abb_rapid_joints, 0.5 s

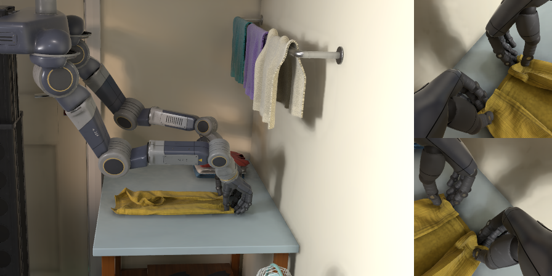R joints -20 37 30 58 9 -69 -32, 595 -88 17, -16 14 -98, 89 44 -9, 7, tips 16 35 125, 21 57 126, 4 56 125, -13 58 122, -28 60 109. L joints 12 44 -51 56 43 -54 1, 594 25 17, -16 -13 -98, -88 46 8, 10, tips 16 -32 124, 21 -57 126, 4 -57 125, -13 -58 122, -28 -59 110. Torso joints 591. Base. Camera 287 -1722 740, 13 95 -29, 99 -12 5
T_ROB_R: MoveAbsJ [-19.6,37.0,30.0,58.3,8.7,-69.4,-32.4], vmax, fine, tool0;
T_ROB_R: g_MoveTo 6.8;
T_ROB_R: Set_thumb [15.7,34.5,125.2];
T_ROB_R: Set_index [21.1,56.7,125.9];
T_ROB_R: Set_middle [3.9,55.9,125.2];
T_ROB_R: Set_ring [-12.8,57.8,121.7];
T_ROB_R: Set_little [-27.9,59.8,109.1];
T_ROB_L: MoveAbsJ [12.4,43.6,-51.5,55.9,43.1,-54.4,0.9], vmax, fine, tool0;
T_ROB_L: g_MoveTo 9.9;
T_ROB_L: Set_thumb [15.6,-32.4,124.4];
T_ROB_L: Set_index [21.1,-57.5,125.8];
T_ROB_L: Set_middle [4.2,-57.0,125.0];
T_ROB_L: Set_ring [-12.7,-57.8,121.6];
T_ROB_L: Set_little [-27.9,-58.5,109.5];
Set_torso [591.0];
Set_base [0.0,0.0,0.0];

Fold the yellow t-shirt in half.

T_ROB_R: MoveAbsJ [-18.9,39.3,28.8,55.4,5.4,-71.9,-30.4], vmax, fine, tool0;
T_ROB_R: g_MoveTo 0.0;
T_ROB_R: Set_thumb [15.0,40.9,124.6];
T_ROB_R: Set_index [21.3,46.9,124.5];
T_ROB_R: Set_middle [3.8,49.3,125.0];
T_ROB_R: Set_ring [-12.8,47.5,121.8];
T_ROB_R: Set_little [-27.1,50.0,109.1];
T_ROB_L: MoveAbsJ [10.3,46.1,-51.2,52.7,44.3,-58.1,1.7], vmax, fine, tool0;
T_ROB_L: g_MoveTo 0.0;
T_ROB_L: Set_thumb [14.9,-41.9,124.3];
T_ROB_L: Set_index [21.2,-47.8,125.0];
T_ROB_L: Set_middle [4.2,-49.4,125.5];
T_ROB_L: Set_ring [-12.7,-48.0,121.7];
T_ROB_L: Set_little [-27.1,-49.1,109.6];
Set_base [-0.1,-0.1,0.0];
